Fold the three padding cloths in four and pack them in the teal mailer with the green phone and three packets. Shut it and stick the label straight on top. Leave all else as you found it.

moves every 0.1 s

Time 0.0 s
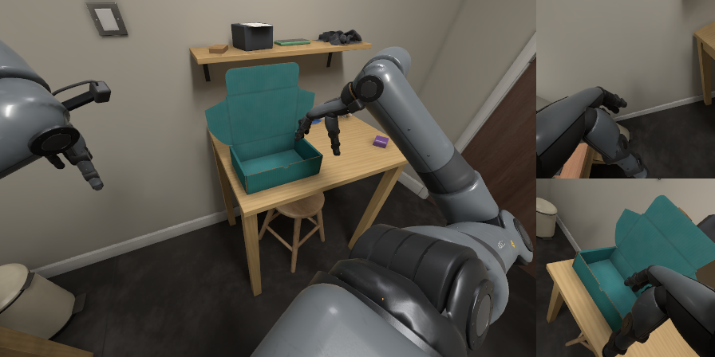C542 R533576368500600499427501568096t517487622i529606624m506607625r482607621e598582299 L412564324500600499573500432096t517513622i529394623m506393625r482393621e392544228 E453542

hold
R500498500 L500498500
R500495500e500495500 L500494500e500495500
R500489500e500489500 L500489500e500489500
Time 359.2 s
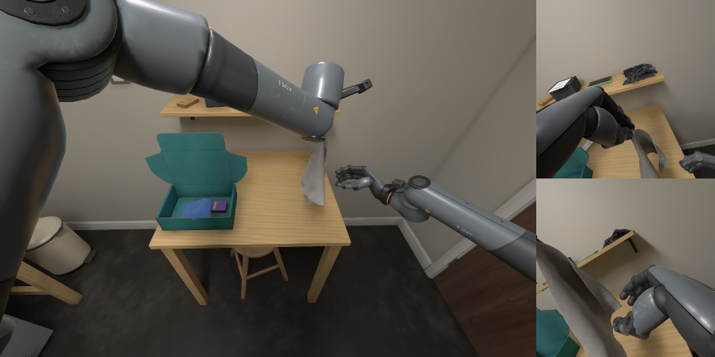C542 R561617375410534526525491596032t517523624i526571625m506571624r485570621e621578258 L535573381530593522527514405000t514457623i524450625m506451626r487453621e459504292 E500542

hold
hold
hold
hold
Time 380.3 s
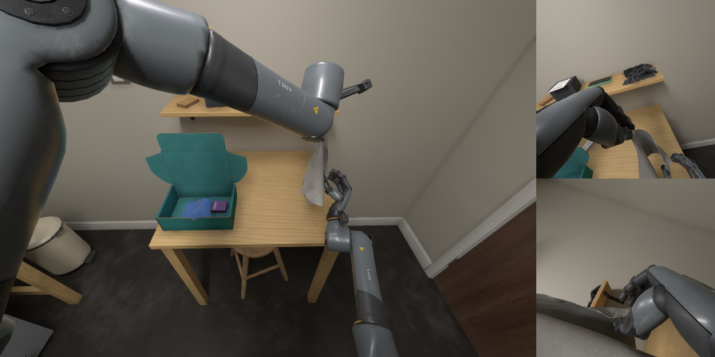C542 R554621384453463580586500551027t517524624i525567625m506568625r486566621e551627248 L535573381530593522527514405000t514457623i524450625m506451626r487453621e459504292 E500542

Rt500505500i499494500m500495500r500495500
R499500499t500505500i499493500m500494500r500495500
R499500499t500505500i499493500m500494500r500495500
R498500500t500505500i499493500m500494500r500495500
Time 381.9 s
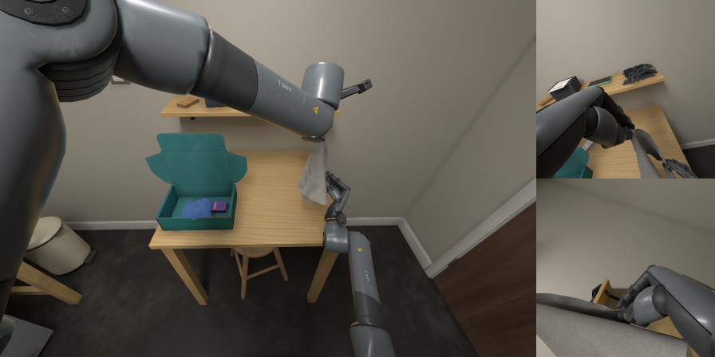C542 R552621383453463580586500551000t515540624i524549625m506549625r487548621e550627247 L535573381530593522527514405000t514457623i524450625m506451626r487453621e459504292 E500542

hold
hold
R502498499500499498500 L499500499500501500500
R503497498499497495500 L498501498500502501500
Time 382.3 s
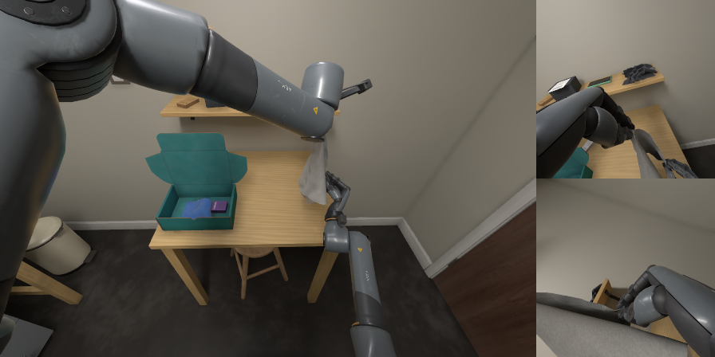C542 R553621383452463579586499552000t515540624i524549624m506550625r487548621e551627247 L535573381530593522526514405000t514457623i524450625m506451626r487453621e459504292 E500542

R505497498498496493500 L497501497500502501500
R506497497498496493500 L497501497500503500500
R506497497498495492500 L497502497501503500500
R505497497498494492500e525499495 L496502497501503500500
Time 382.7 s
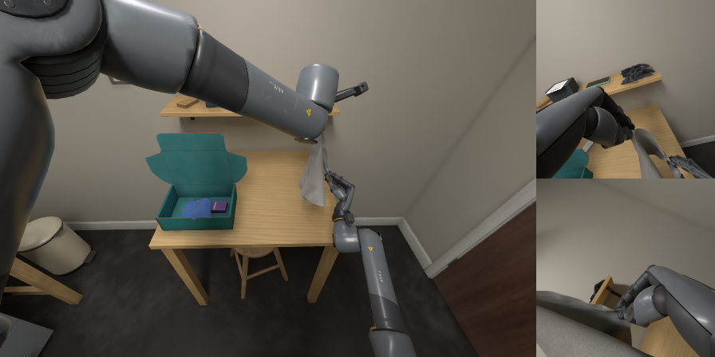C542 R555620382443471577582491557000t515540624i524549624m506550625r487548621e561628245 L534574380530593521522515404000t514457623i524450625m506451626r487453621e457504292 E500542

R506496497498494491500e525497495 L496502497500503501500
R508495497498495491500e529496496 L496502496500504501500
R508495497498494490500e534493497 L496503496500504500500
R508495496498494489500e537491497 L496503496500504500500
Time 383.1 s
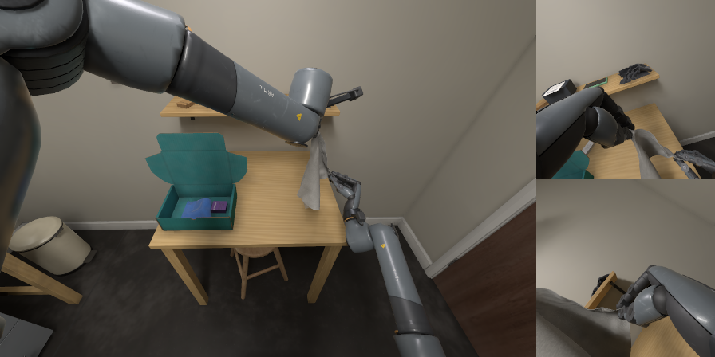C542 R557619381433482572574482564000t515540624i524549624m506550625r487548621e574626243 L532575379530593520517515403000t514457623i524450625m506451626r487453621e454503292 E500542

R508494496497494489500e539487498 L495503496501504501500
R508494496497493489500e540484499 L495504496501504501500
R509493496497493489500e541480500 L495504496501505501500
R509493496497493488500e541477501 L495505496500505501500
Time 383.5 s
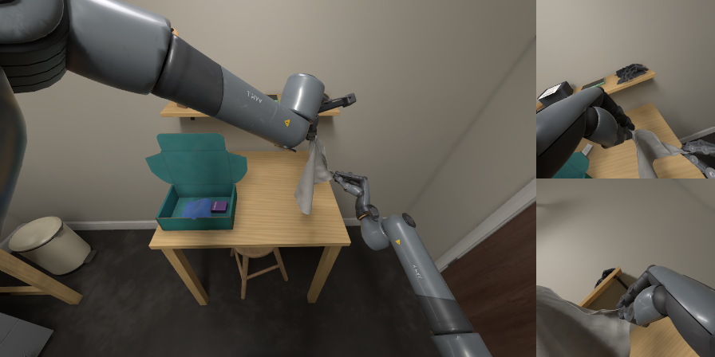C542 R561617379425497566564474572000t515541624i524549625m506550625r487548621e591619243 L530577377530593519510517402000t514457623i524450625m506451626r487453621e450502292 E500542

R509491496497492488500e539474502 L494505496500504500500
R508491496497492488500e537471503 L494506496500505500500
R508491496497493487500e536467505 L494506496501505501500
R508491496498492487500e534464506 L494506495501505501500
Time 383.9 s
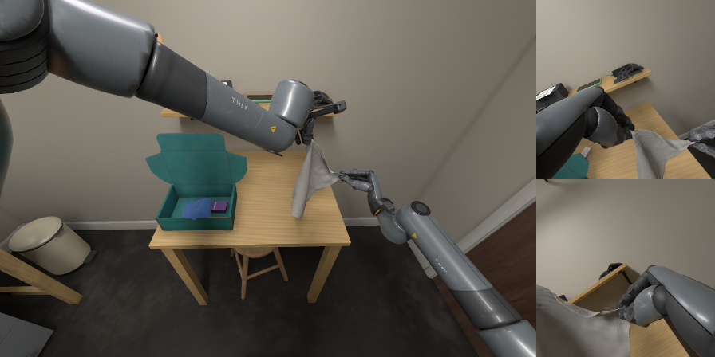C542 R564614376419514556550466580000t515541624i524549625m506550625r487548621e607607244 L528580375531594517503517402000t514457623i524450625m506450626r487453621e446503292 E500542

R508490496497492487500e530462507 L495506495501505501500
R508490496497492487500e527461506 L495507496500505501500
R507489496497492487500e523462507 L495508496500505500500
R507490496497492487500e519462506 L495508495500505500500
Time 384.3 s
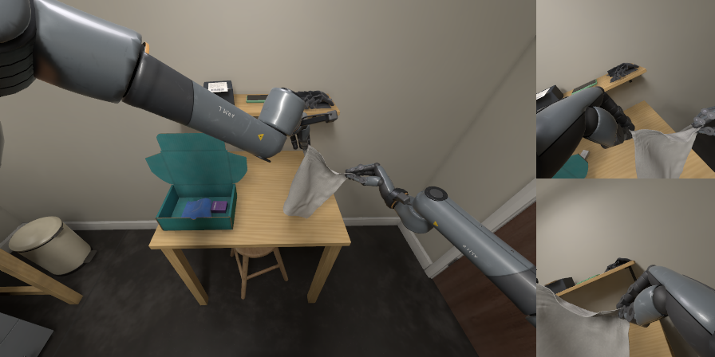C542 R568610374417532545533462586000t515541624i524549625m506550625r487548621e619590247 L526582373531594516496518402000t514457623i524450625m506450626r487453621e442504293 E500542

R506489496497492487500e516462506 L496508495501505501500
R506489496497493487500 L496507496501505501500
R505489496497493488500 L496508496500504500500
R504489496497492488500 L497508496500504500500
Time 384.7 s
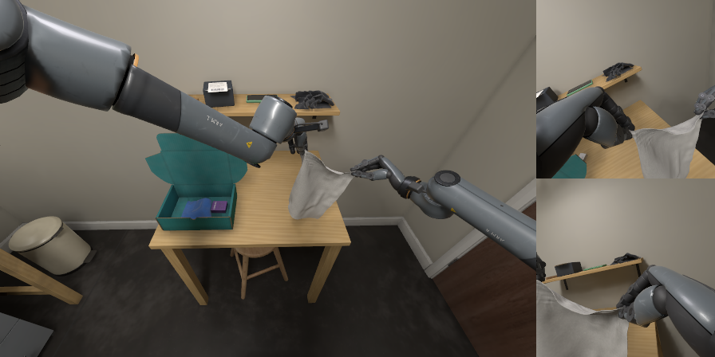C542 R571606372420549535515461591000t515541623i524549625m506550625r487548621e624575250 L524586371531594514489519402000t514457623i524450625m506450626r487453621e438506294 E500542

R503490495497492487500 L498508496501505501500
R504490496497493487500 L498507496501505501500e495503502
R503490496497493488500 L498507496501505501500
R503491496497493489500 L498507496500504501500
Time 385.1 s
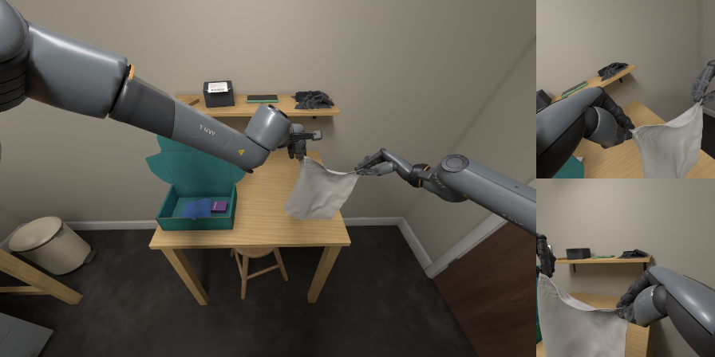C542 R572603370428565523498464593000t515542623i524549625m506551625r487548621e626563252 L523589369531594513481520404000t514457623i524450625m506450626r487453621e435508295 E500542

R503492496498493489500 L499507496500504500500
R502492497498494489500 L499506496501504500500
R501492497498494490500 L499506496501504500500
R501492497497494491500 L499506496500504501500
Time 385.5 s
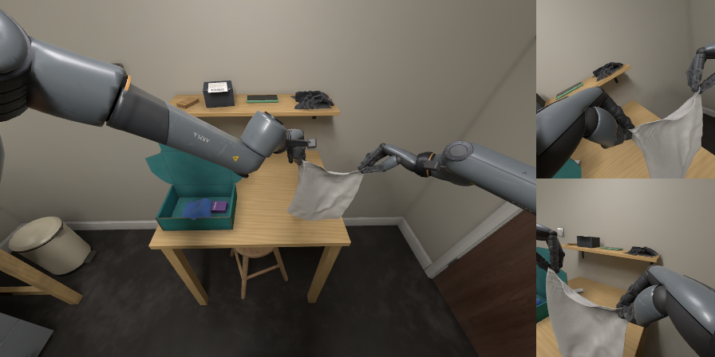C542 R574600368437576514483469593000t515542623i524549625m506551625r487548621e626557253 L523592367531594512476520405000t514457623i524451625m506450626r487453621e432511296 E500542

R502493497497494491500 L500505497500504501500
R502493497498495491500 L500505497500503500500
R501495497499495492500 L500504497500503500500
R500495497499495492500 L500503498501503500500
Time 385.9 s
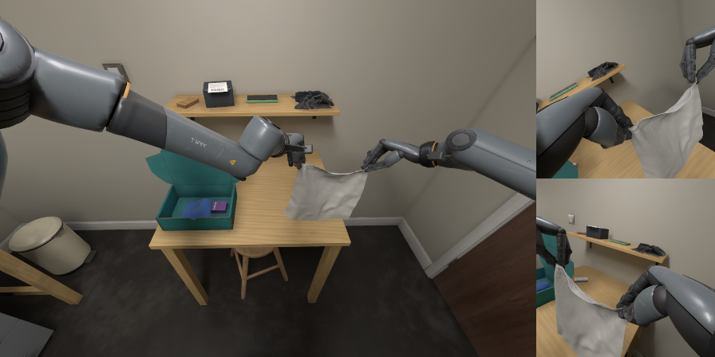C542 R575597367447584507472475593000t515542623i524549625m506551625r487548621e626554255 L523595366531594511470520407000t514457623i524451625m506450626r487453621e431513297 E500542

R500495498498496493500 L499503498501502500500
R501495498498497494500 L499503498500502500500
hold
L500500500
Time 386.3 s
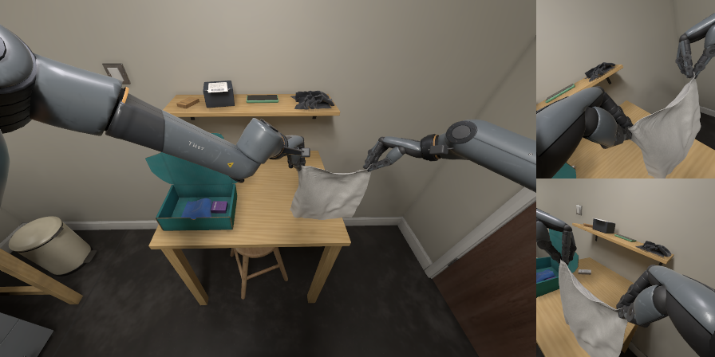C542 R576596366454589503466479592000t515542623i524549625m506551625r487548621e626552256 L523596365532594510468521408000t513457623i524451625m506450626r487453621e430514298 E500542

hold
hold
hold
hold
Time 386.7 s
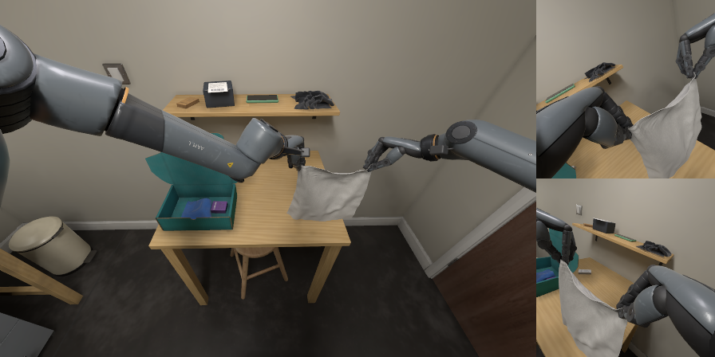C542 R576596366454589503466479592000t515542623i524549625m506551625r487548621e625553256 L523596365532594510468521408000t513457623i524451625m506449627r487453621e430514298 E500542

R499499500
hold
R499500499
hold
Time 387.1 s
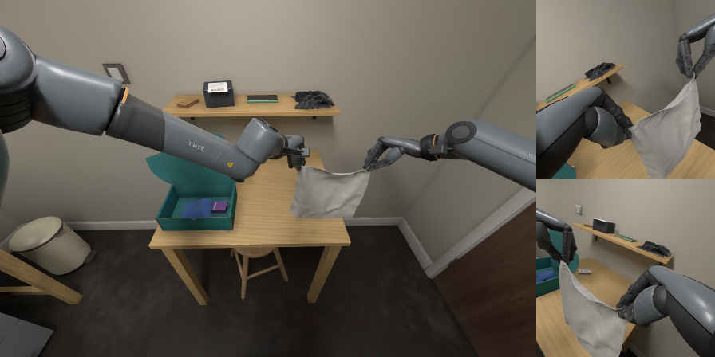C542 R575596366454588503466479592000t515542623i524549625m506551625r487548621e625552256 L523596365532594510468521408000t513457623i524451625m506449627r487453621e430514298 E500542

hold
hold
hold
hold
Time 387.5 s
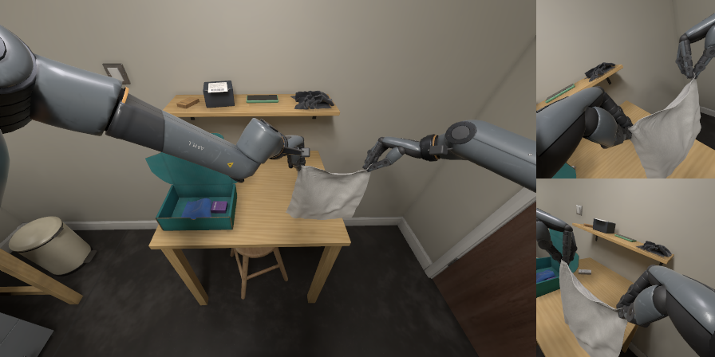C542 R575596366454588503466479592000t515542623i524549625m506551625r487548621e625552256 L523596365532594510468521408000t513457623i524451625m506449627r487453621e430514298 E500542

hold
hold
hold
hold
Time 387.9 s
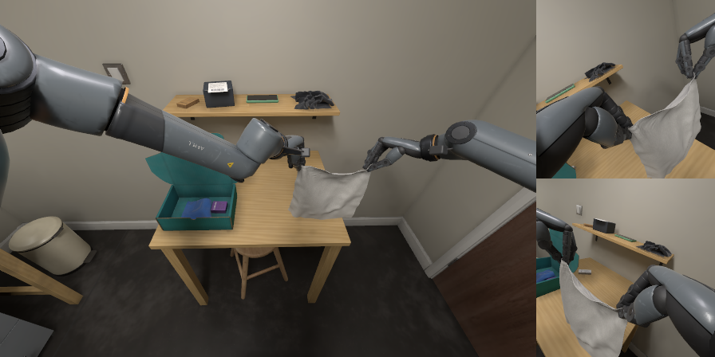C542 R575596366454588503466479592000t515542623i524549625m506551625r487548621e625552256 L523596365532594510468521408000t513457623i524451625m506449627r487453621e430514298 E500542

hold
hold
hold
hold
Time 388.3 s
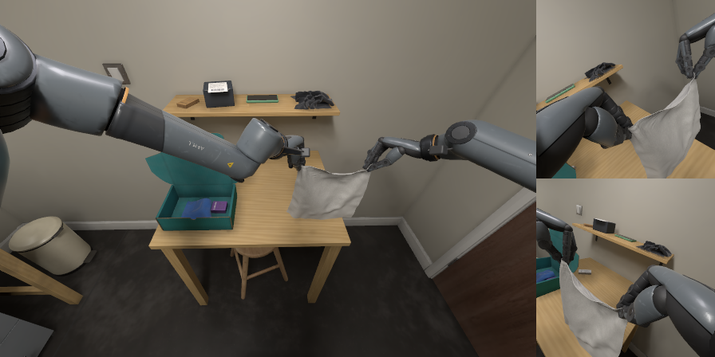C542 R575596366454588503466479592000t515542623i524549625m506551625r487548621e625552256 L523596365532594510468521408000t513457623i524451625m506449627r487453621e430514298 E500542

hold
hold
hold
hold
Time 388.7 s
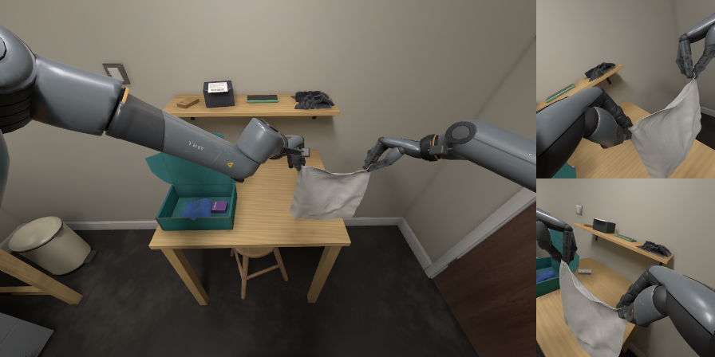C542 R575596366454588503466479592000t515542623i524549625m506551625r487548621e625552256 L523596365532594510468521408000t513457623i524451625m506449627r487453621e430514298 E500542

hold
hold
hold
hold
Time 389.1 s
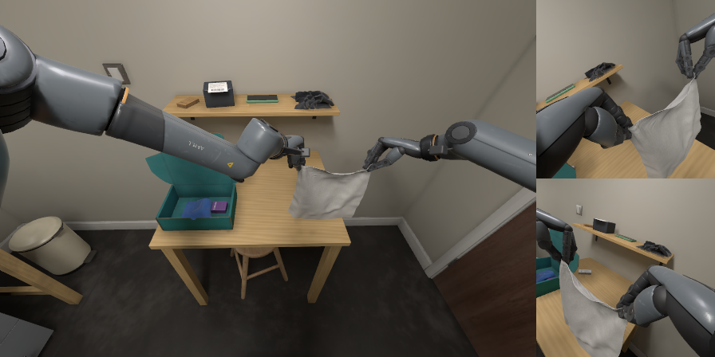C542 R575596366454588503466479592000t515542623i524549625m506551625r487548621e625552256 L523596365532594510468521408000t513457623i524451625m506449627r487453621e430514298 E500542

hold
hold
hold
hold
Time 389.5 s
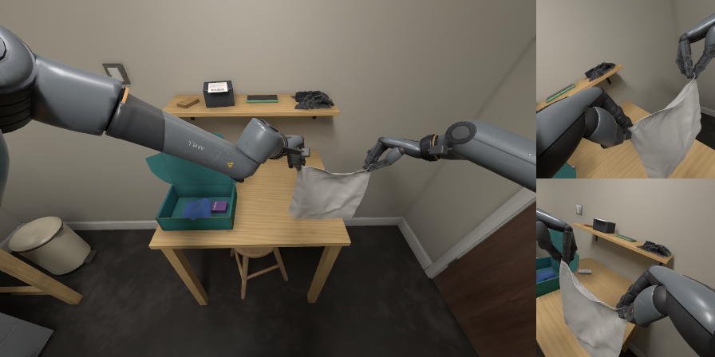C542 R575596366454588503466479592000t515542623i524549625m506551625r487548621e625552256 L523596365532594510468521408000t513457623i524451625m506449627r487453621e430514298 E500542

hold
hold
hold
hold
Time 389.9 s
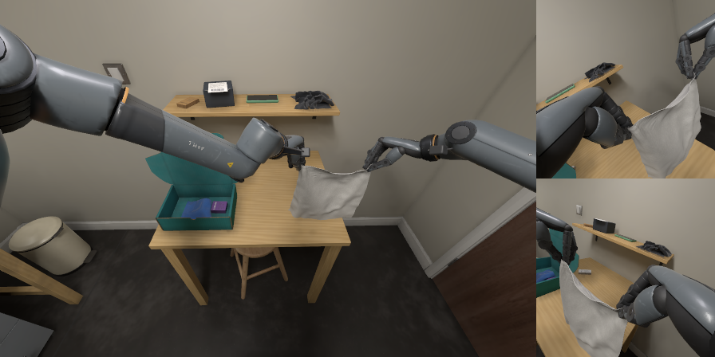C542 R575596366454588503466479592000t515542623i524549625m506551625r487548621e625552256 L523596365532594510468521408000t513457623i524451625m506448627r487453621e430514298 E500542

hold
hold
hold
hold
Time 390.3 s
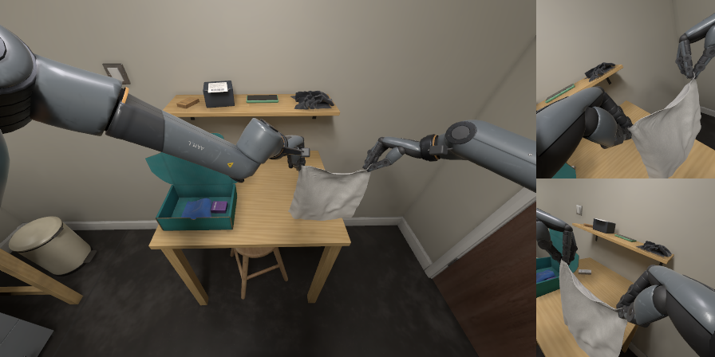C542 R575596366454588503466479592000t515542623i524549625m506551625r487548621e625552256 L523596365532594510468521408000t513457623i524451625m506448627r487453621e430514298 E500542

hold
hold
R500500497 L500500496500500501500
R500500494500500499500 L500500493500499501500
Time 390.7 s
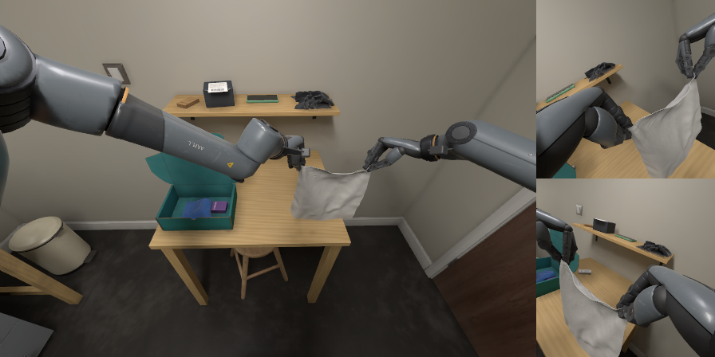C542 R575596365453588503466479592000t515542623i524549625m506551625r487548621e626552255 L523596365531595510468520408000t513457623i524451625m506448627r487453621e430514297 E500542

R501500491 L500500491501499501500
R501500490501500499500 L500500490501499501500
R501500490501501499500 L500500490500498501500e503494497
R501500489500501499500 L501500490500498501500e504493496
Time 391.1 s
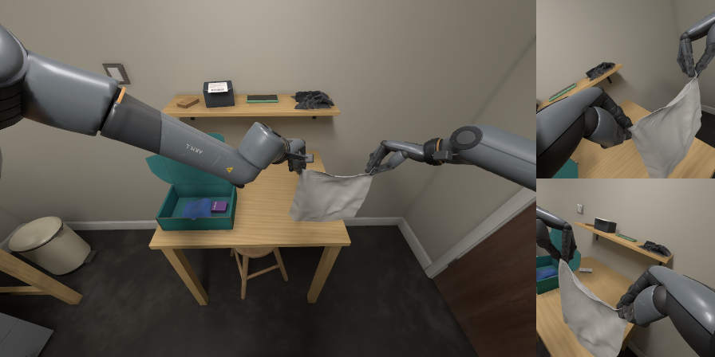C542 R576596361455589504466479592000t515542623i524549625m506551625r487548621e626549252 L523596361530595511469521407000t513457623i524451625m506448627r487453621e430512297 E500542

R502500489500500499500 L501501489500498502500e503494497
R502501489501500498500 L500502488e502495498
R501501488501501498500 L500502488501498501500
R501502487 L500502487501498501500
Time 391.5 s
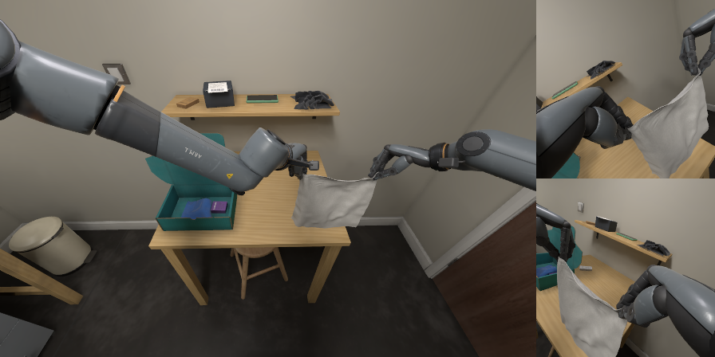C542 R577597356457590505467479592000t515542623i524549625m506551625r487548621e626543247 L523597356527595513472521406000t513457623i524451625m506448627r487453621e430511296 E500542

R501502487500501499500 L500502487500498502500
R501502488500501498500 L501502488500498502500
R501503488500501498500 L501503487500497502500
R501504487 L501504487500497502500
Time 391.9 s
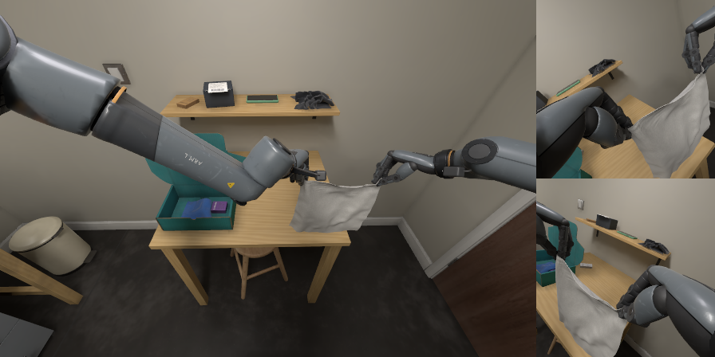C542 R577598351459591506468479592000t515542623i524549625m506551625r487548621e625536243 L523598350524596514474521406000t513457623i524451625m506448627r487453621e432509295 E500542

R500505487501501499500 L500504487501498502500
R500504488501501498500 L500504488501498501500e506496498
R500505487 L501505487500498501500e506497499
R500506487500500499500 L501507488e504500501
